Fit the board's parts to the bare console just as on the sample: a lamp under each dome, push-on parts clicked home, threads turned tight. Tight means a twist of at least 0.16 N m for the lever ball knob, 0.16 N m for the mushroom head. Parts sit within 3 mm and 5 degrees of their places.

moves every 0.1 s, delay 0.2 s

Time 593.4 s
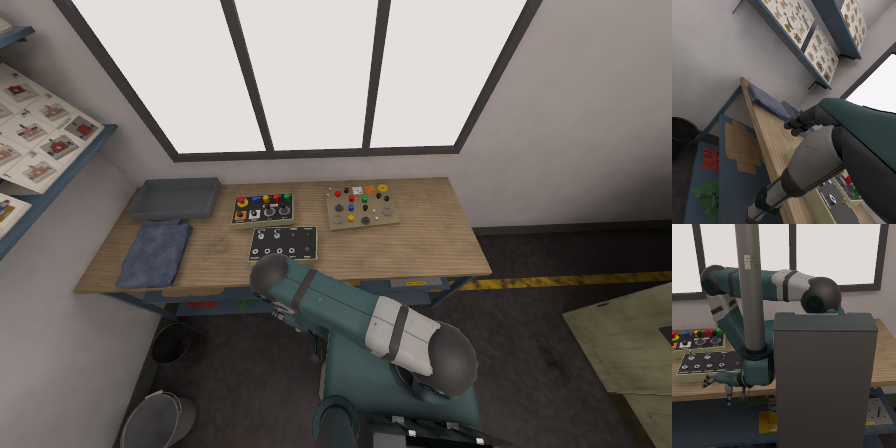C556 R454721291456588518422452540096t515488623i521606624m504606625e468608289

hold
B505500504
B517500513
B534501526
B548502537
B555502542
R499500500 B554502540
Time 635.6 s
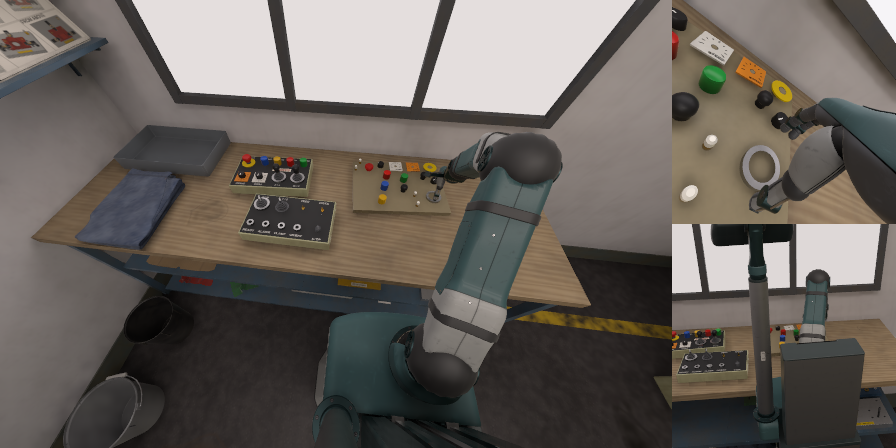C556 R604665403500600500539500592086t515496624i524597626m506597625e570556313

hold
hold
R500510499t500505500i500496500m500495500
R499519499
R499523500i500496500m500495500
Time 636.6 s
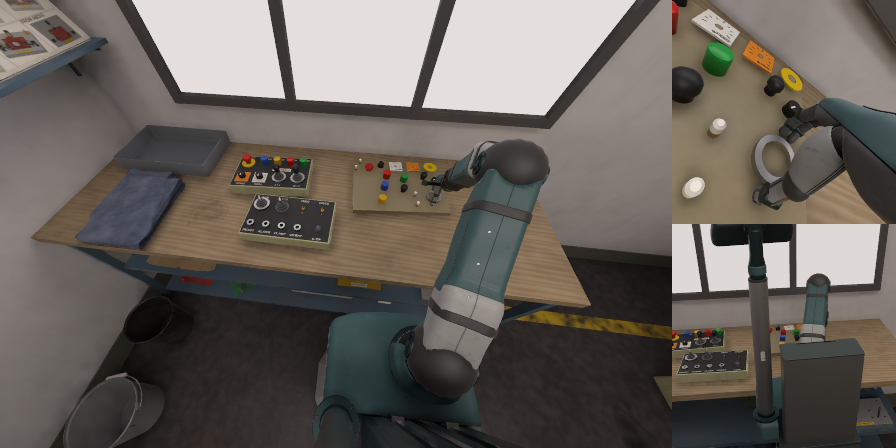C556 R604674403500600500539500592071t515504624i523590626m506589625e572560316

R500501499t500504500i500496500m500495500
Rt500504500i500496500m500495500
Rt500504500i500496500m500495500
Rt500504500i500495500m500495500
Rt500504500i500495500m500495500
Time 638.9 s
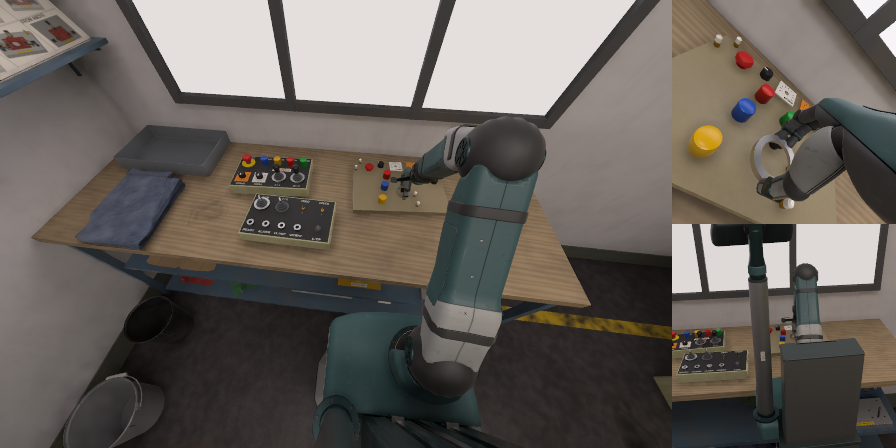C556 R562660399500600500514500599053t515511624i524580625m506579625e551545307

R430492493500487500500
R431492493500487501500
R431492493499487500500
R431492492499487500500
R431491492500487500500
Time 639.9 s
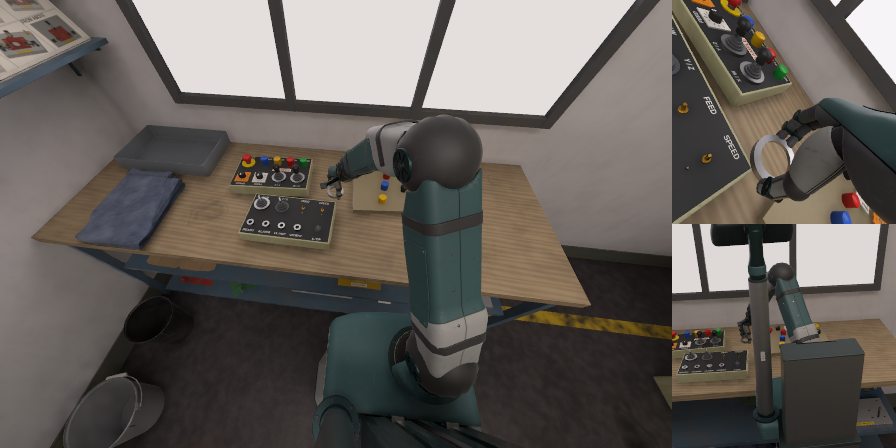C556 R493652392500600500467501594053t515511624i524580625m506579625e527543301

R432492492500489501500
R433492491500489501500
R440495492500490500500
R450500493500492500500
R466508495500495501500
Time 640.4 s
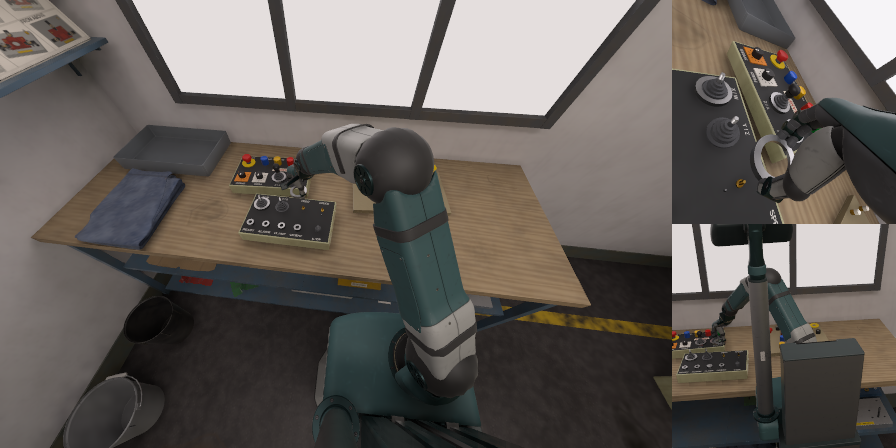C556 R459647388500600500448501586053t515511624i524580625m506579625e514548302

R479513497501497501500
R490510498
hold
hold
hold
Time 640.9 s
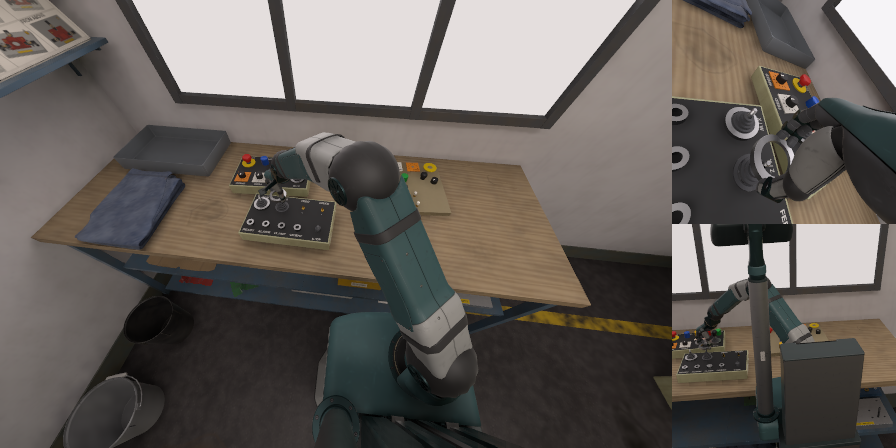C556 R446651387500600500442500582053t515511624i524580625m506579625e509552304

R501507500499501500500
R503514501
R503517501
R501516500
R500516500
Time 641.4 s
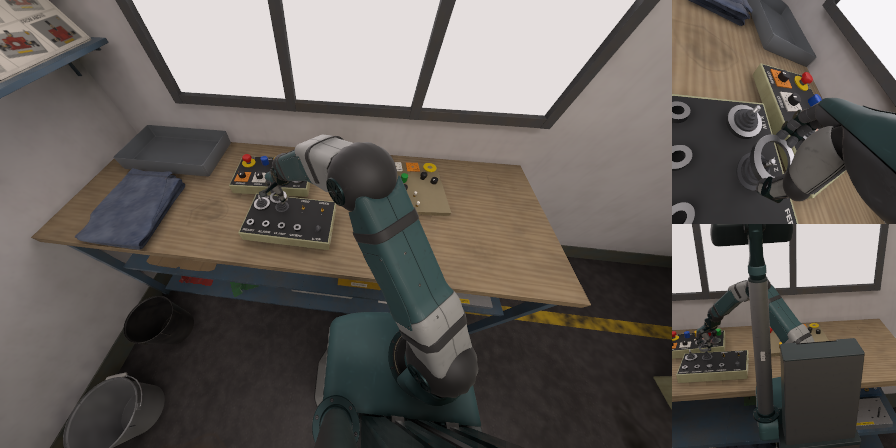C556 R447655387500600499443501582053t515511624i524580625m506579625e509554305

R500517500
R501513500
R501510500
R500508500
R500508500
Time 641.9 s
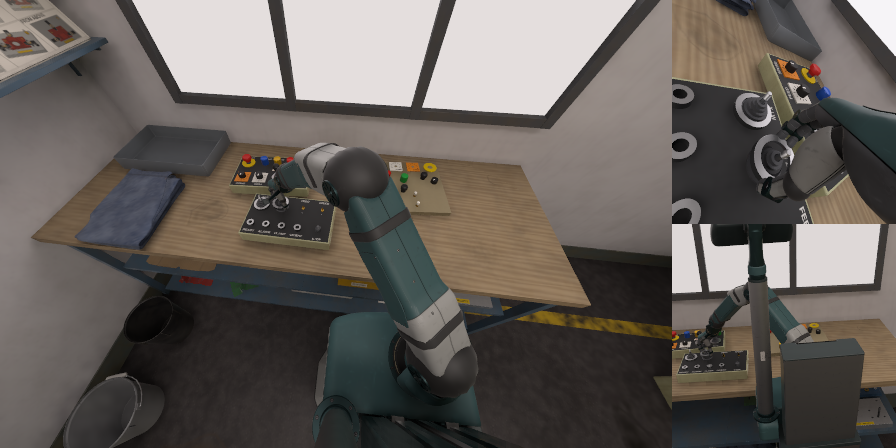C556 R447662387500600499443501582053t515511624i524580625m506579625e507557307

R500509500
R501509500
R500506500
hold
hold
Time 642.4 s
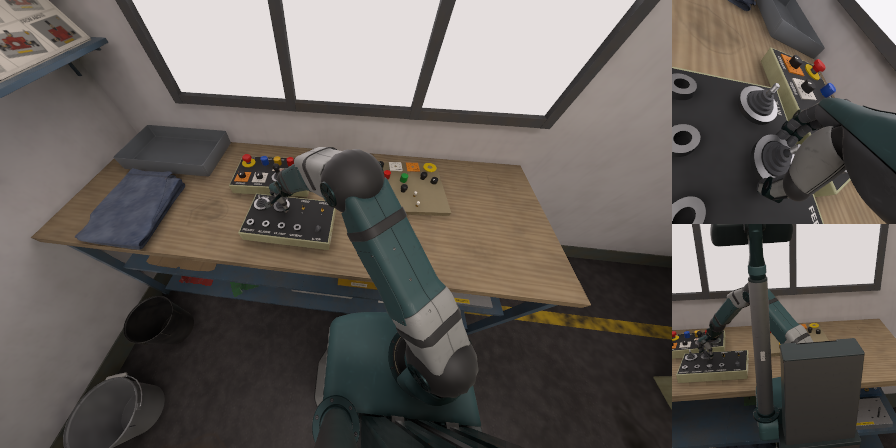C556 R447667387500600499443500582053t515511624i524580625m506579625e506560309

hold
Rt502514499i499493500m500493499
R500501499t500499500i500499500m500499500
R500498499t500498500i500502500m500502500
R500495499t500496500i500504500m500504500
R500491498t500494500i500507500m500508500
R500489498501499500500t500495500i500507500m500507500
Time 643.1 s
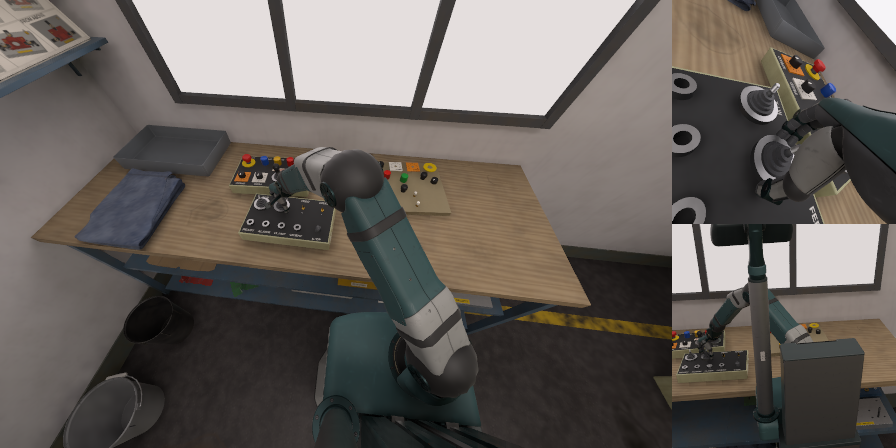C556 R447666387500600499443501582059t515508624i524582625m506582625e506559308

R500492499t500498500i500503500m500504500
Rt500501500
hold
hold
R500501499499500499500t500512500i500488500m500488500
R501501498498500499500
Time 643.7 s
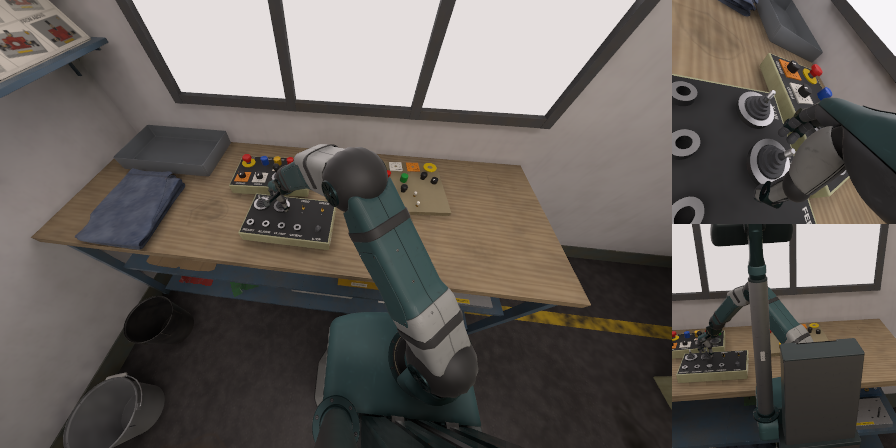C556 R447663386500600500442500582068t515505624i524588625m506588625e507557307

R501501499498500499500t500511500i500489500m500489500
Rt500503500
R500501500t500503500
R500501500t501500500i500499500
R500502500t501505499i500497499m500496499
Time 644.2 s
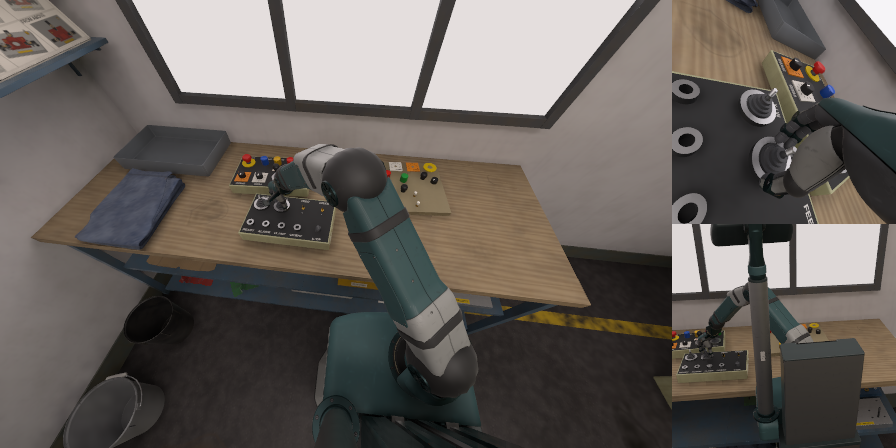C556 R447663386502600498442503582043t515517625i524575626m506575625e507558307

Rt500501500i500500499m500499500
R500502500t500501500i500501500
R500503500m500502500
R500506500
R500510500m500502501
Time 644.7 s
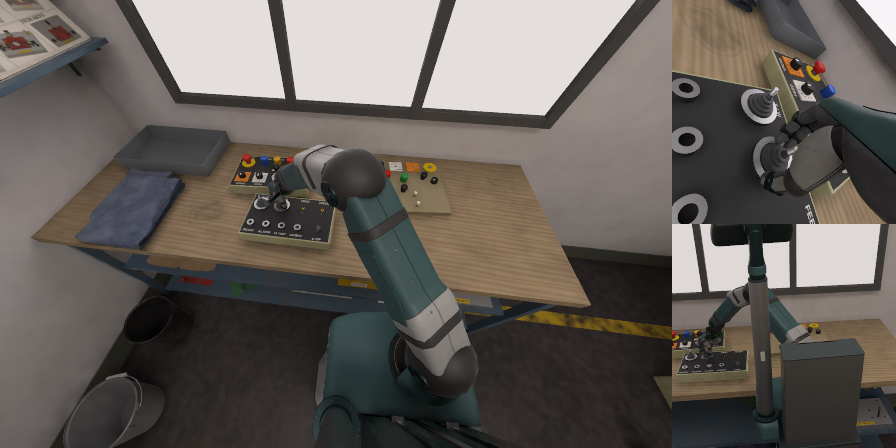C556 R447664386501600498442502582039t515519624i524574625m506573625e506558308

R501513499
R501517499
R501520499t500501500i500502501m501503501
R501523499i500503501m501504502
R502524498
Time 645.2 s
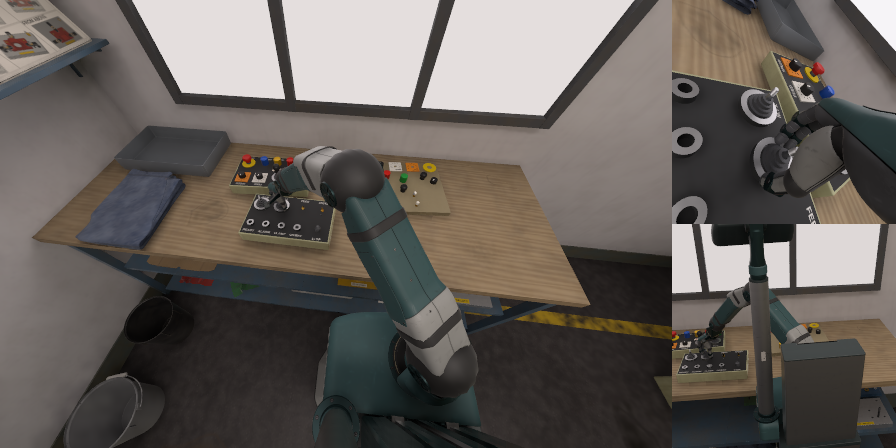C556 R446665387500600500443500582039t515518624i524572624m506572624e506559309

R502523498t500502500i501505502m501506502
R502515498t500503500i501506502m501507502
R502508498m501507503
R502504499i501507502m501507503
R501501499t500501500
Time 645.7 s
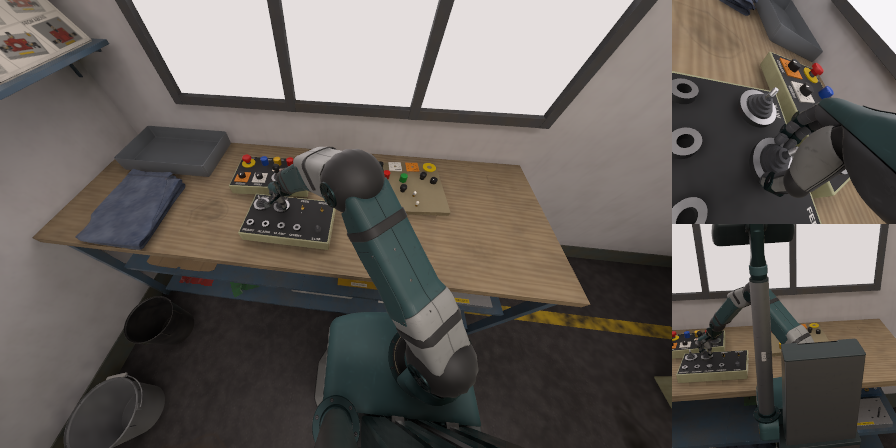C556 R446665387499600500443499582038t515519624i524572625m507573624e506559309

Rt500499500m500506502
R500502500m500505501
Ri500499500
Ri499497499
R500500500t500494500i499502499m500510500
R501492500t500482500i499516499m499524499
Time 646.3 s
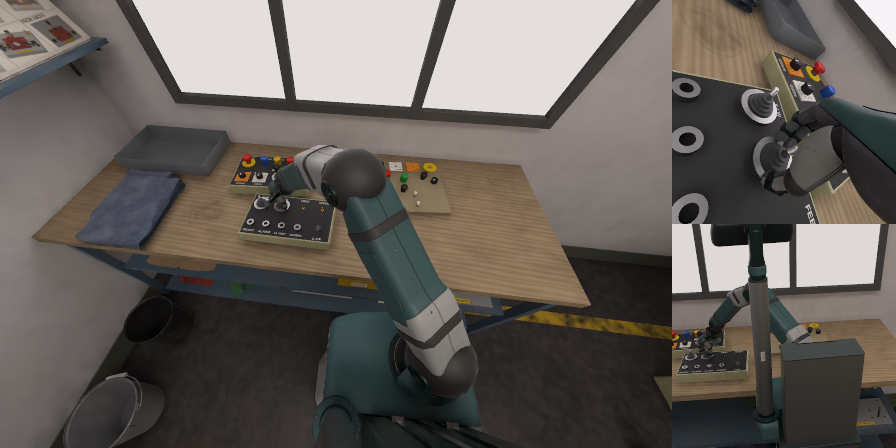C556 R447664386501600499442502582042t515520624i524577626m507576626e506558308

R503482501500501500500t500479500i500521499m499530497
R514474505500503500500i500515500m500515499
R528474510500505500500m500501500
R545483518500508500500m500494501
R557493523500511500500i500499500
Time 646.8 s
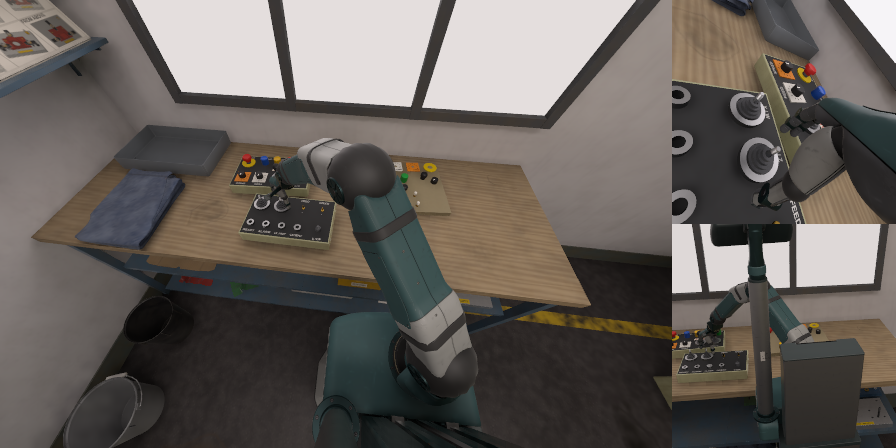C556 R451656387501600498445502583086t515499625i524597625m506603625e509554306

R564500525500512500500m500497500
R565502526500512500500
R566502526500512500500m500499500
R566503526500512500500
R566503525500512500500
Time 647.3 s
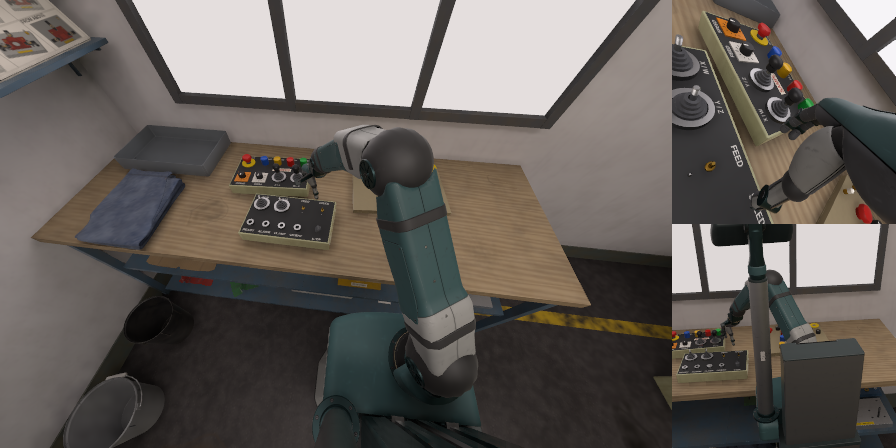C556 R483654400500600498464502593084t515497624i524596626m506596625e523550308

R566503525500512500500
R566502526500512499500
R567503526500512499500
R567503525501511500500
R566502525501511500500
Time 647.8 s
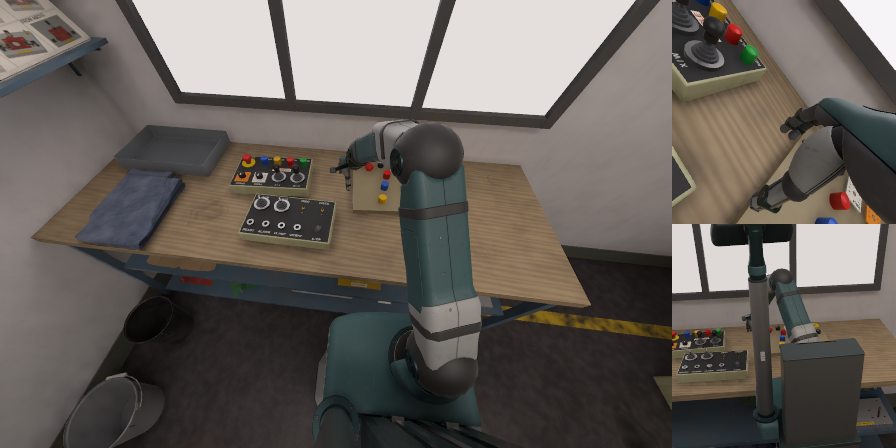C556 R517655412500600498485502599084t515497624i524596626m506596625e536552314

R566502525501511500500
R566503525500511500500
R567503525501511500500
R567503525501510500500
R566502525501510499500
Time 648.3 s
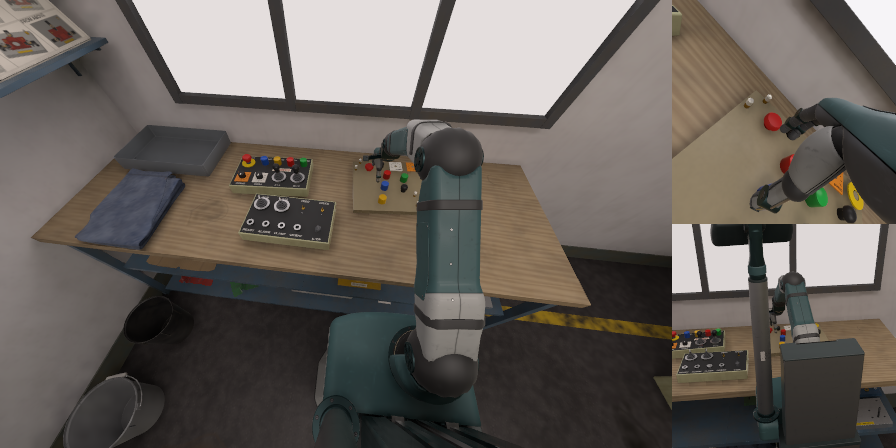C556 R550657425500600499506501600084t515497624i524596626m506596625e548559321

R565502525500509499500
R565503524501509500500
R566503524501509500500
R566503524502509499500
R564503524503508499500
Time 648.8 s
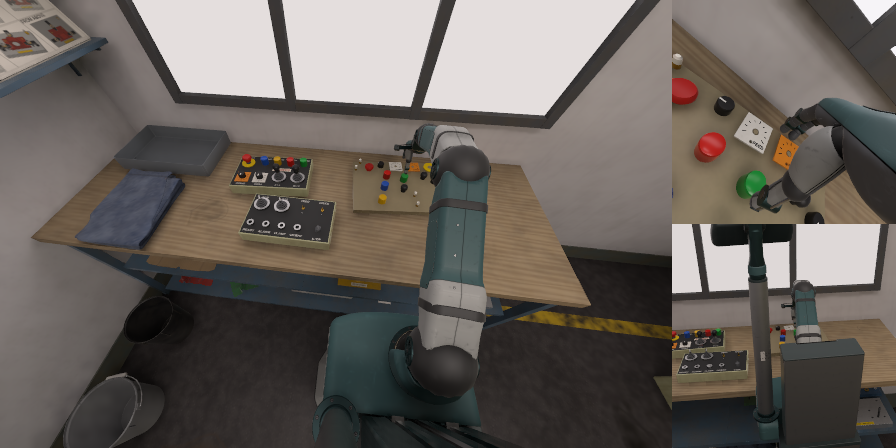C556 R583658438500600499522501597084t515497624i524596626m506596625e562575328

R556505521505507498500
R546508517507505498500
R532512511507503497500
R519516506506502498500
R508511503
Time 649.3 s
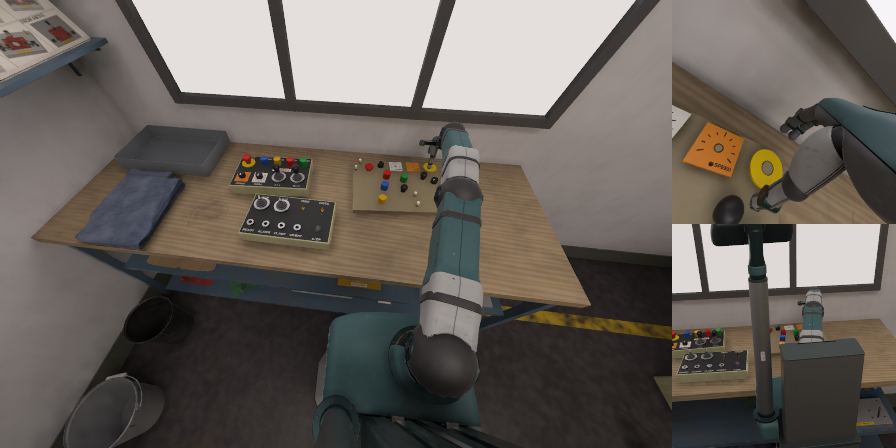C556 R609662447502600506533493594084t515497624i524596626m506596625e573600333

hold
hold
hold
R500510500t500505500i500496500m500495500
R500519501
R500523501t500505500i500496500m500495500
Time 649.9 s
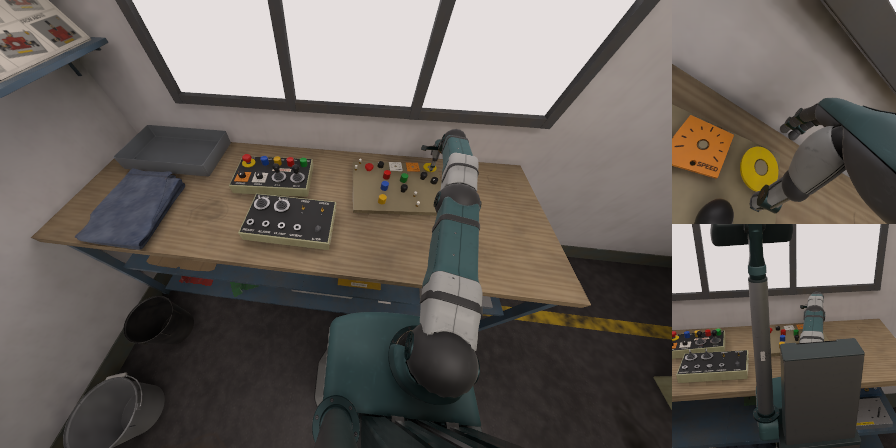C556 R611665448503599509534490594084t515497624i524596626m506596625e574602333

R500518501t500504500i500496500m500495500
R500512500t500504500i500496500m500495500
R500507500t500504500i500496500m500495500
Rt500505500i500496500m500495500
Ri500496500m500495500
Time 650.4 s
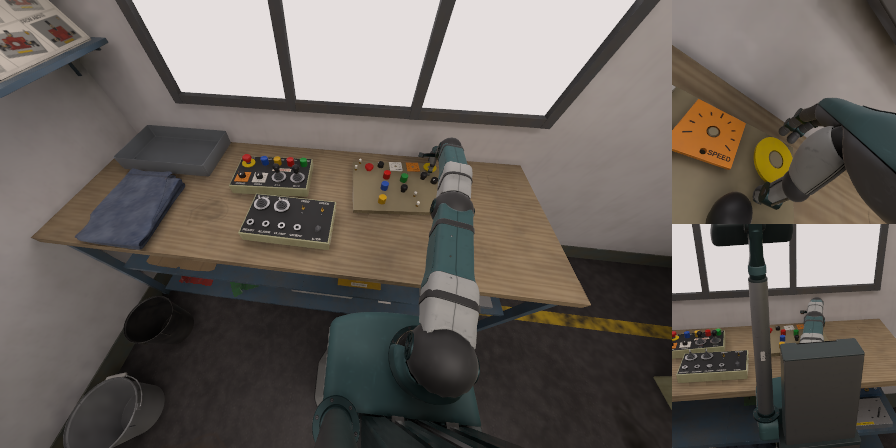C556 R611673449503599509534490594069t515504624i524589626m506588625e574610333

Rt500505500i500496500m500495500
Rt500505500i500496500m500495500
Rt500506500i500496500m500495500
R501504500i500495500m500495500
Rt500501500i500495500m501500500
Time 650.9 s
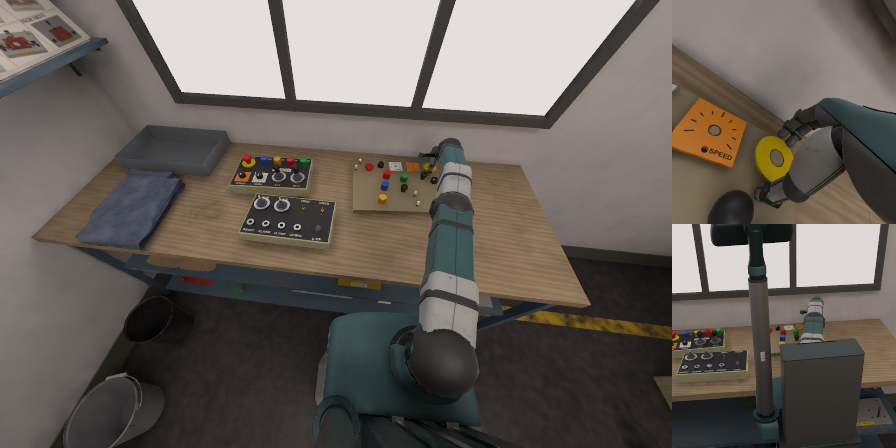C556 R611673449503600509534490594061t515506624i524584626m506581625e574610333

Rt500503501i500499500m500499500
Rt500508500i500498500m500497499
Rt501513500i500496500m500494499
hold
Rt500504500i500498500m500497500
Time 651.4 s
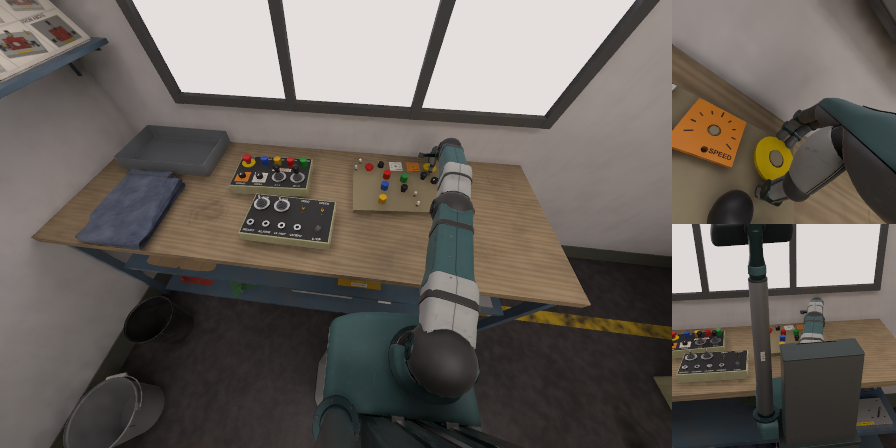C556 R611673449503600509534490594056t515509625i524581626m506579625e574610333

hold
Rm500497499
Rt500507499i500495499m500493499
Rt500509499i499494499
hold
R500503500
R500496500
R499485500
R492474495500499500500t501511499i500495500m500493499
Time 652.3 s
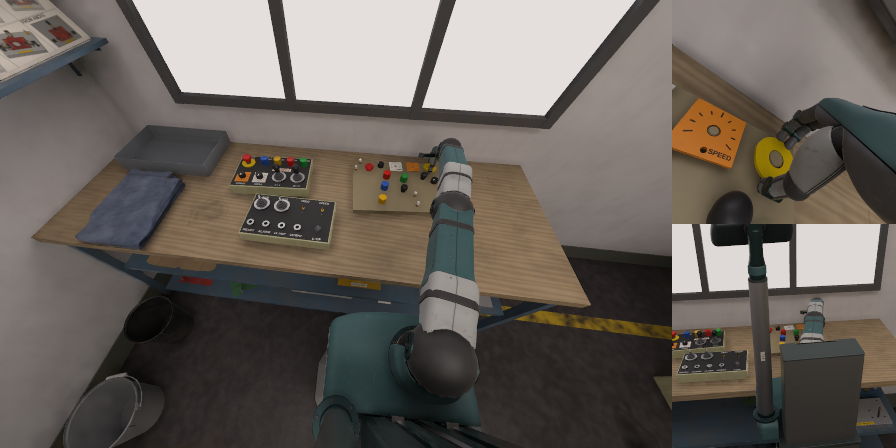C556 R611673448503600509534490594050t515513624i523578625m507577625e574609333

R483468488499498500500t500511499i500495500m500491498
R471474479499497500500t500512499m499490498
R461484472499496500500t501513498i500494499m499489497
R455492468499495501500t501514498
R454496466498495501500
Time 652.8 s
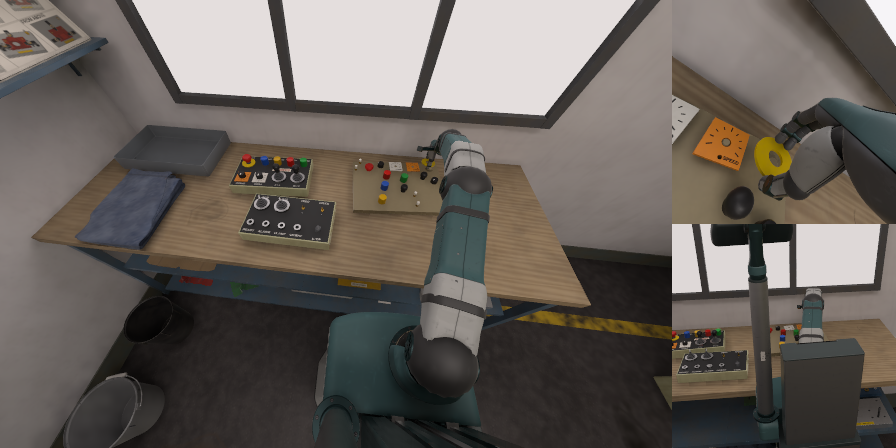C556 R600661441503600509530490595046t515515624i523575625m506576626e569580329

R454498467498494501500
R454499467498494500500
R453499467498494501500
R454498468498494501500
R454498468498493501500
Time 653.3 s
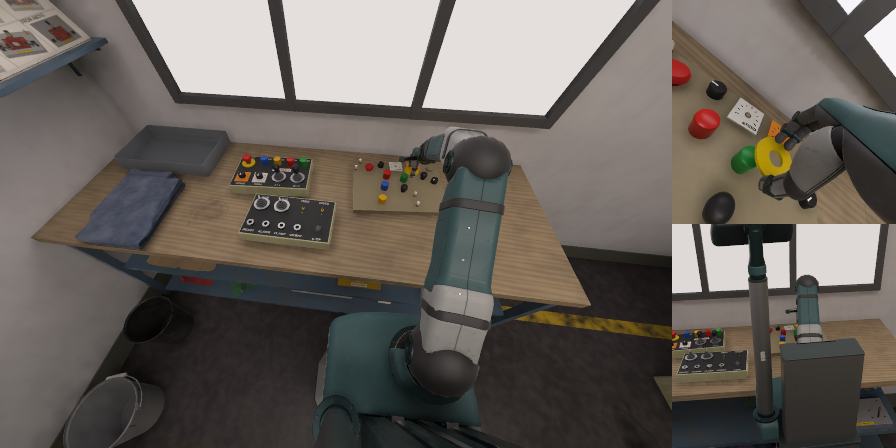C556 R577659424502600508520492598046t515515624i524575625m506576626e559559319

R453498468498493500500
R453498468498492500500
R453498468498492500500
R453498468498492501500
R453498468498492501500
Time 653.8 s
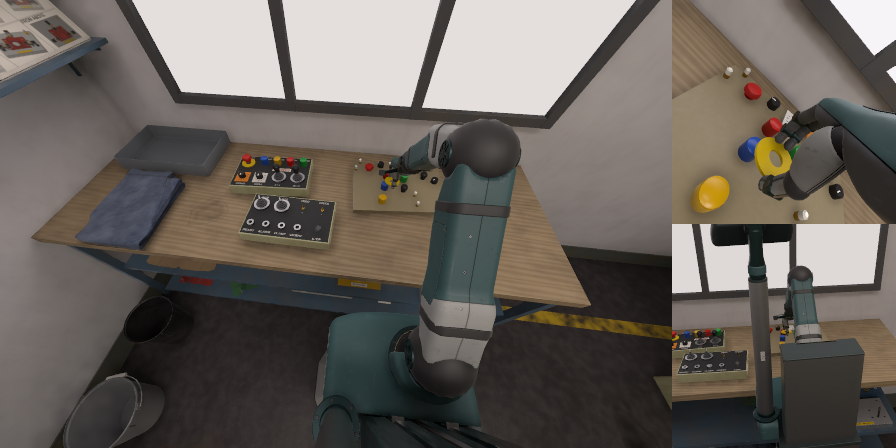C556 R553657407501600506507494600046t515515624i524575625m506576626e550548310

R453498468498491500500
R453498468498491500500
R453498468498491500500
R453497468498490500500
R453497468499490500500
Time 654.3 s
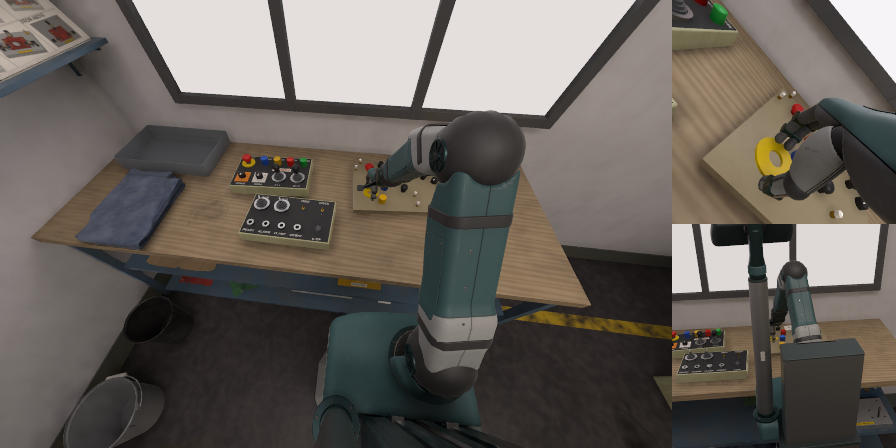C556 R530656391500600504491496600046t515515624i524575625m506576626e541540301

R453497468499490500500
R452498468499489500500
R452498468498488500500
R452497467498488500500
R452497467498488500500
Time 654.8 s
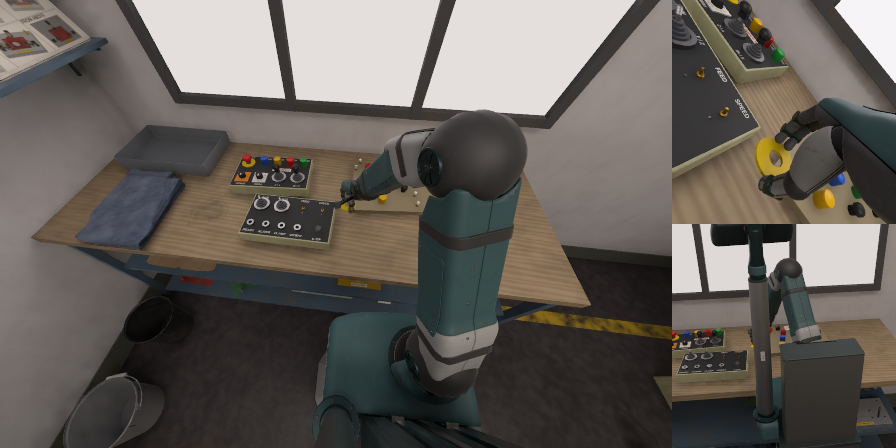C556 R509655376500600503474498597046t515515624i524575625m506576626e535536294

R455500469499489500500
R459503472499489500500
R469509479499492500500
R479514487499495500500t502514499i499494499m500489497
R489512493
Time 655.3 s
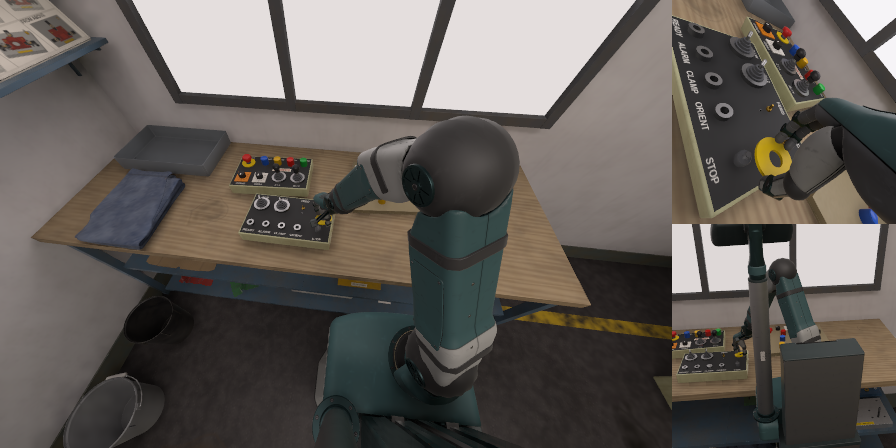C556 R487656360501600500454500589046t515515624i524575625m506576626e528535287

hold
R499501499
hold
hold
R500502500
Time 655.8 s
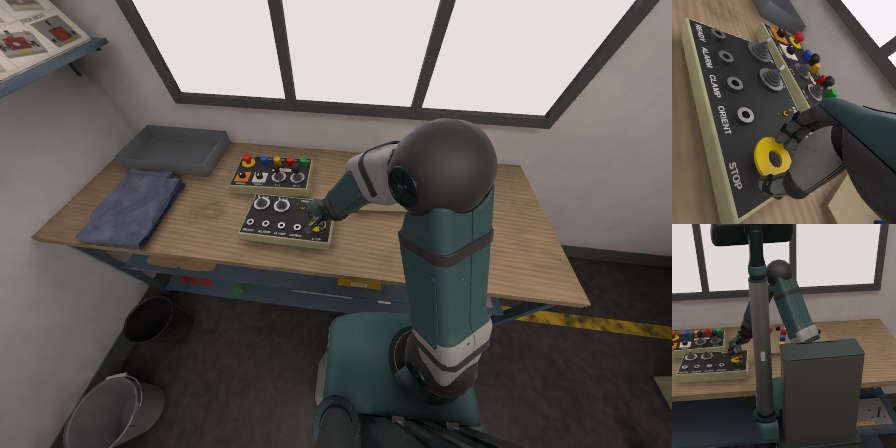C556 R484659359500600500452500588046t516514625i523575625m506576626e526536289

R500506499
R500508500
R500508500
R500508500
R500509500
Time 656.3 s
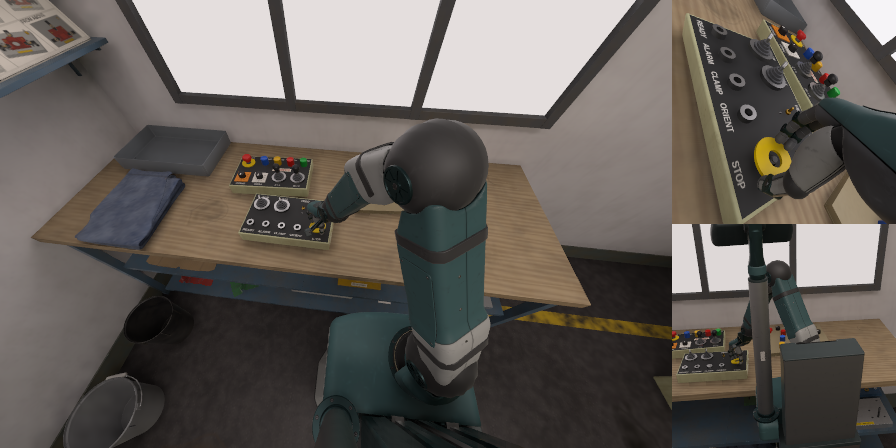C556 R484662359500600500452500588046t516514625i523575625m506576626e525537290

R500511500
R501513500
R501510499
R500505499500500500500t500515498i500495499m500491498
hold
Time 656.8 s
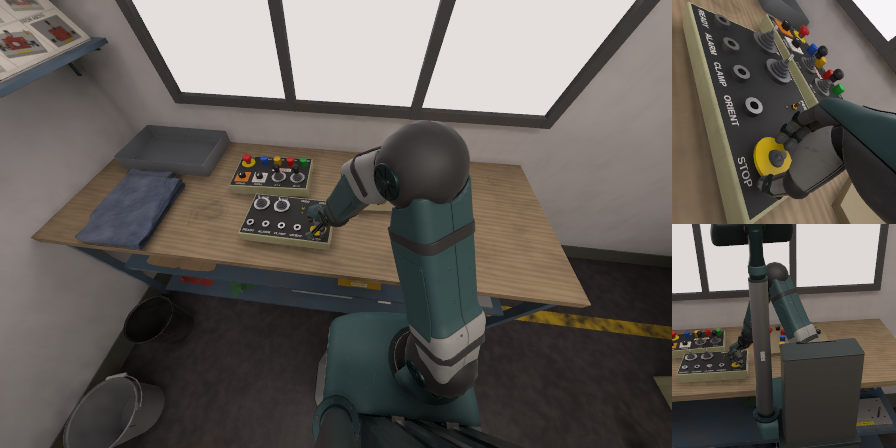C556 R484666359500600500452500588046t516514625i523574625m506575625e523539294

hold
R500503499t500509499i500497500m500495499
Rt500502500i500499500m500499500
R500502499t500498500i500502500m500502500
R500501499t500496500i500504500m500504500
Rt500493500i500510500m500510500
Rt500492500i500515500m500513500
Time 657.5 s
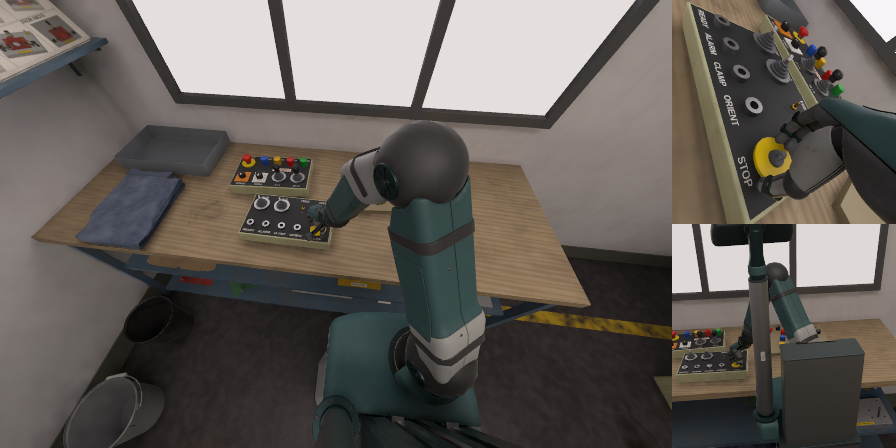C556 R484666359500600501452499588048t516512625i524575625m506576625e523539294

Rt500496500i500515500m500509500
Ri500506500m500503500
R500499500i500499500
hold
hold
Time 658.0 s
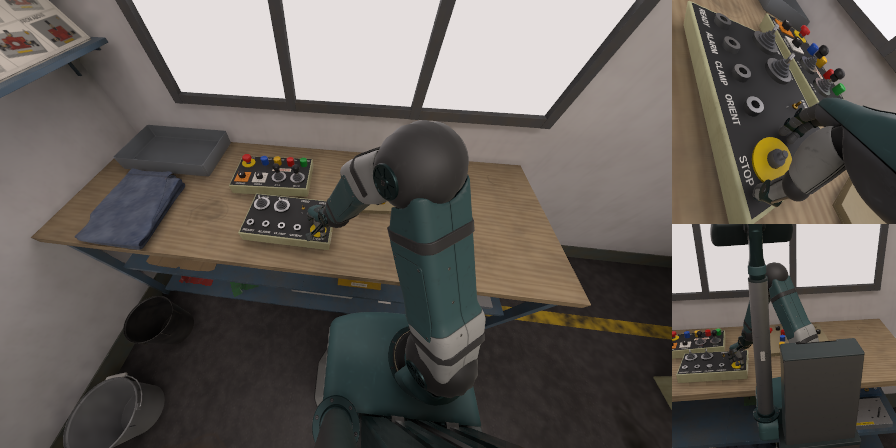C556 R484667359500600500452500588068t516505625i523589625m506588625e523539294

hold
R500496500
R500492500
R500487500
R500484500
R500483500
R501485499
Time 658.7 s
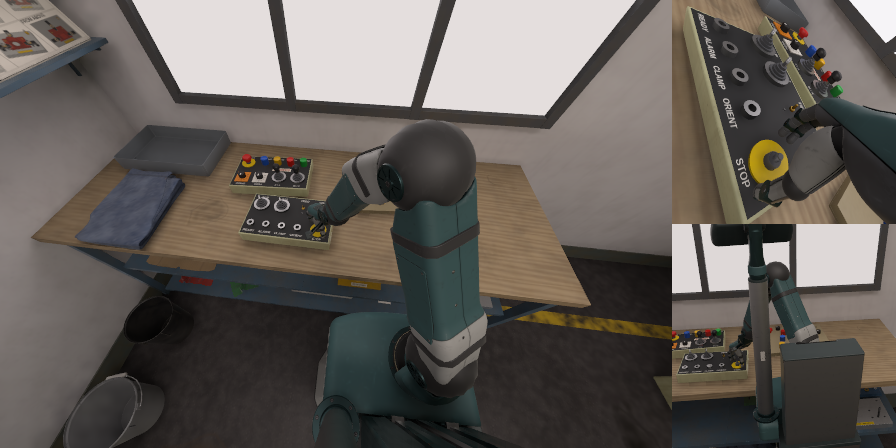C556 R484663359500600500452500588067t516505625i523588625m506588625e525537291

R501491499
R500497500
hold
hold
hold
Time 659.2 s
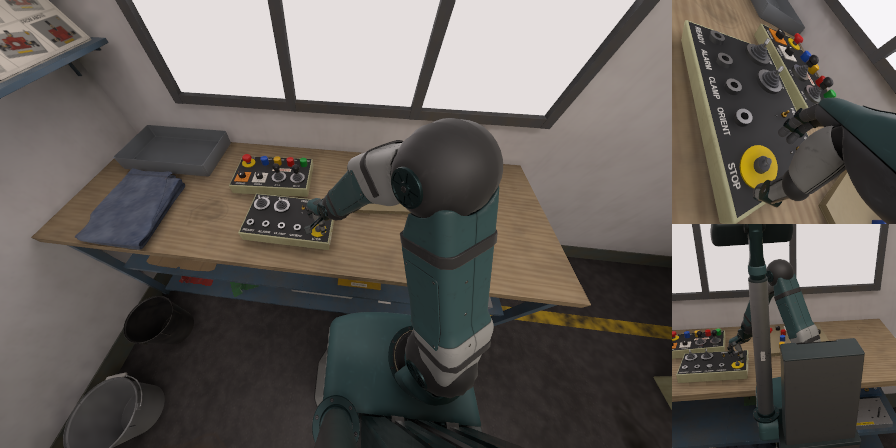C556 R484658358500600500452500588067t516505625i523588625m506588625e526535288

Rt499498500i499503501m500495499
Rt500493500i497508501m499478490
Rt500488500i495511500m499463473
Rt500488499i494514498m500464460
Rt500489498i495509498m500479461
Ri498505498m501492480
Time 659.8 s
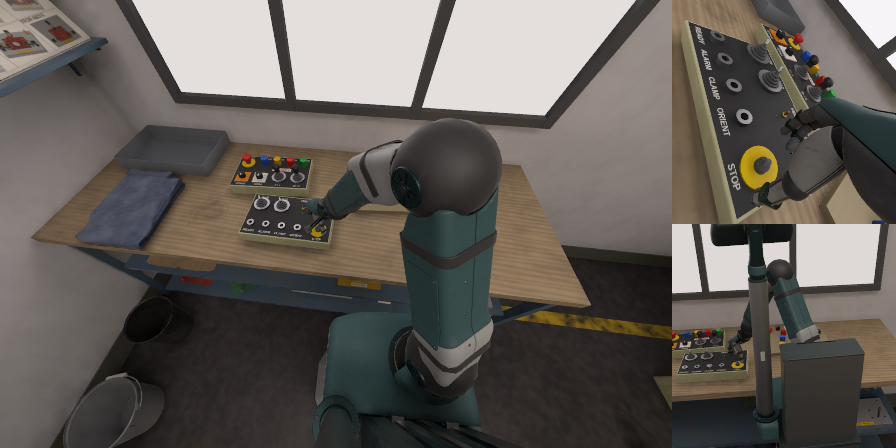C556 R484658359500600500452500588066t515496625i520598626m506557607e526535288

Ri498501499m501498493
Rm500500496
R501499501t500505501i499494500m500500496
R505494505500501500500t500511501i500489500
R511490512500503500500t500515501i500489500
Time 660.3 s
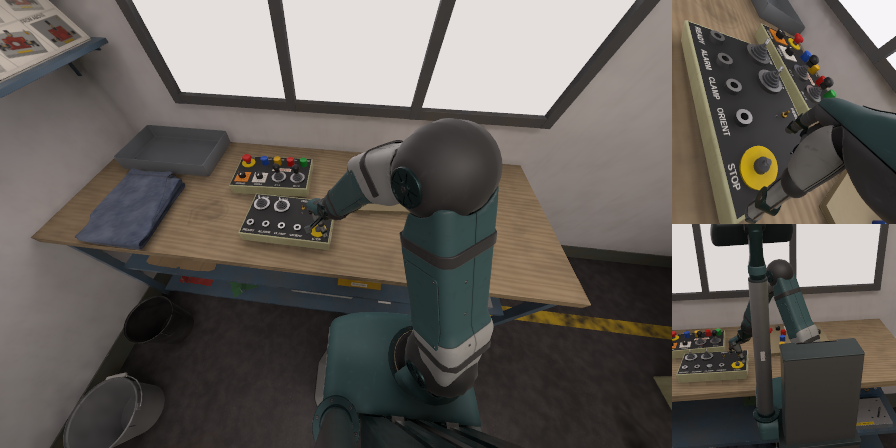C556 R484658359500600500452500588069t515488623i516602625m506543577e526535288

R521491522500506500500t500505501i500499501m500500499
R530496531500508499500t500510501i500494501m500500497
R539500541501510499500t500501500i500498500m501500500
R545502548501511499500t500506500i500493500m500500499
R549503551501512499500t500508500i500491500m500500497
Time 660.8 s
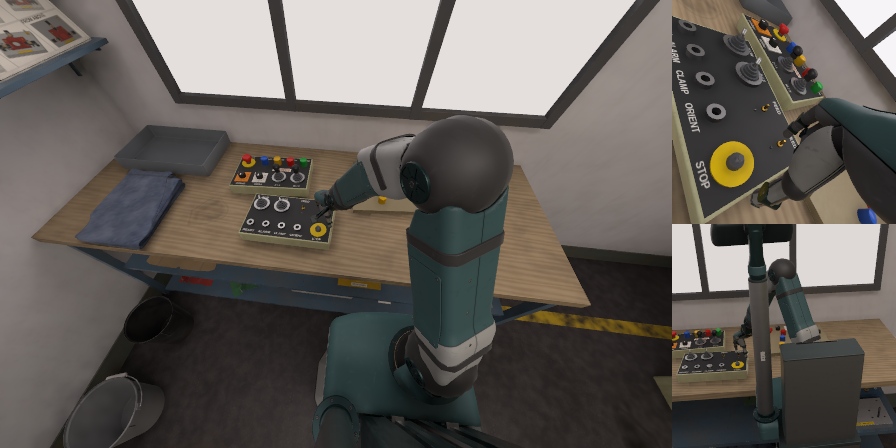C556 R493655369501600500461501592048t515503625i515590627m506544573e530536291

R550503552501511499500t500511500i500489500
R551502551501510498500t500498499i500504499m500500502
R551502552501510498500
R551503552501509499500
R551503552501509499500
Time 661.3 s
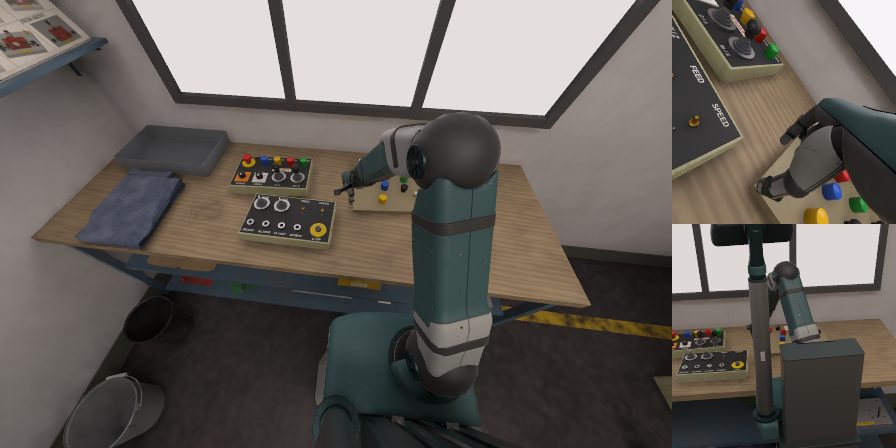C556 R515656392503600500478500597035t516512625i515581626m506543571e536542302

R551503551501508499500
R550502551501507498500t500499500
R550503551501506498500
R549503551501506499500
R549503551501506499500
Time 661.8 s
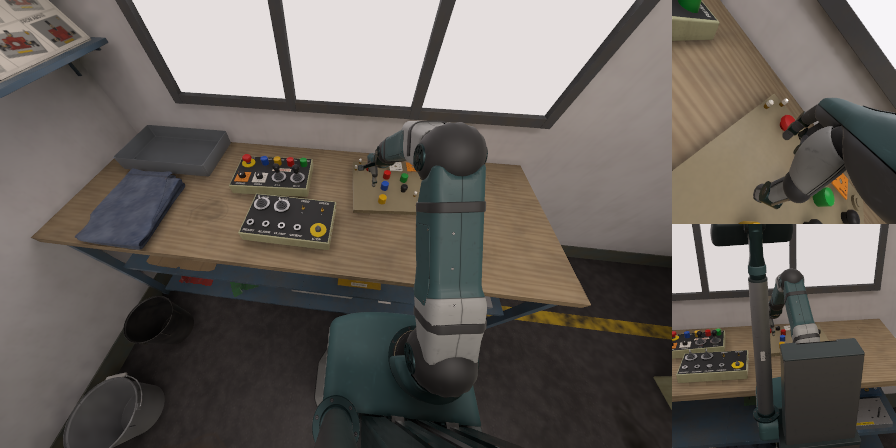C556 R540657418505600500493500600046t515505624i515589625m506544574e544554317

R548503550501505499500
R543505545501504499500
R536508538501503499500
R524513525501502499500
R515517514
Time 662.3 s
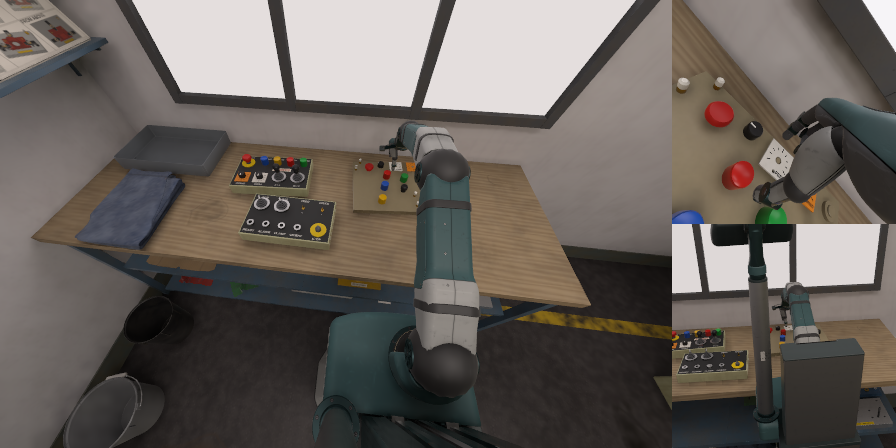C556 R566659445507600499503501600047t515504624i515589625m506544574e555584333

R506512506
hold
hold
hold
R500507501
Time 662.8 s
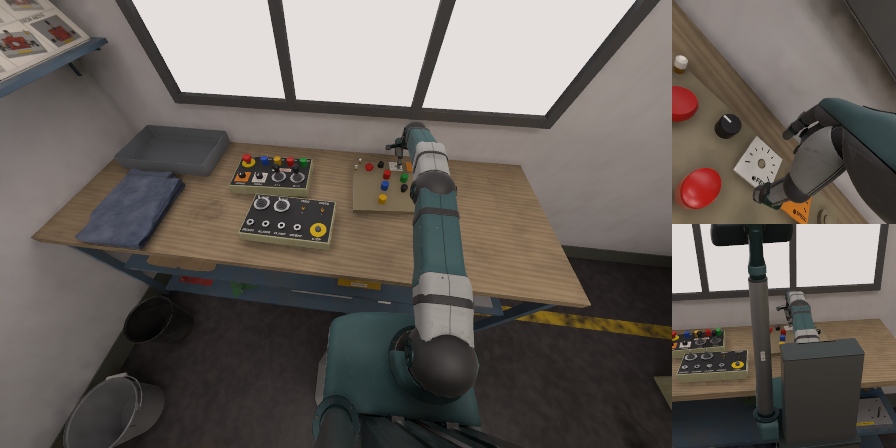C556 R571665450507600499505500600047t515504624i515589625m506544574e557594336

R500514501
R500519501
R500517500
R500514499
R500509500
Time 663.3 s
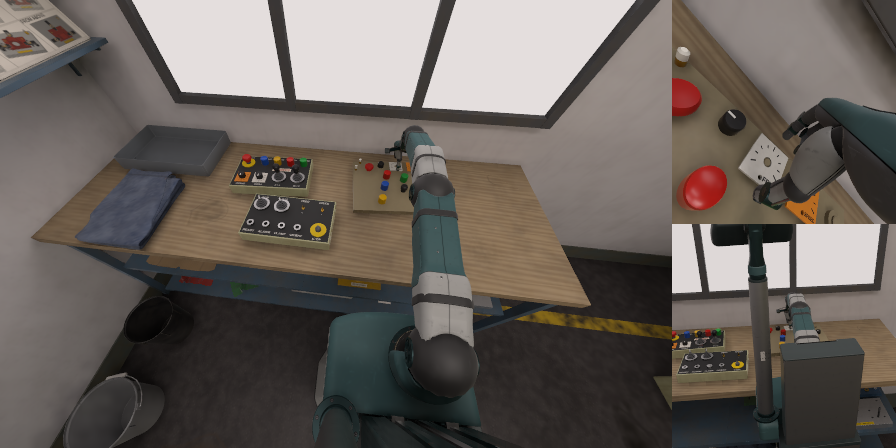C556 R571669451507600500505500600047t515504624i515589625m506544574e557598336

R500505500
R500503500
hold
hold
hold
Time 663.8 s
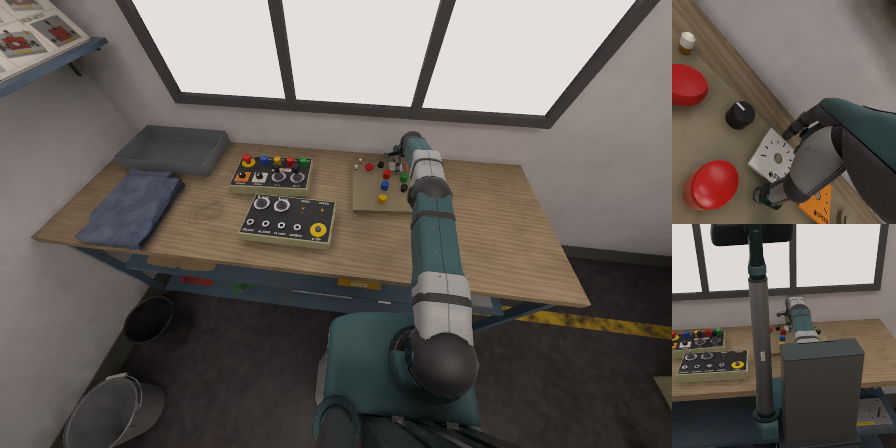C556 R571674451507600500505500600047t515504624i515589625m506544574e557600337

Rt500506500i500495500
hold
Ri500495500
Rt500504500i500495500
Rt500504500i500495500
Rt500504500i500495500
